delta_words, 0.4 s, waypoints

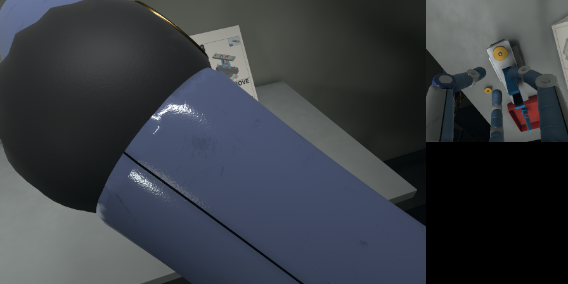R -200 347 398, 0 100 1, 60 0 80, 39, tips 0 -28 146, 24 14 147, -24 14 147. Camera 492, -5 62 78, 100 8 0

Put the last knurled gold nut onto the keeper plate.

R right 46 up 2 near 16 ccw 48 tipright 1t500500500i499499500m500500500
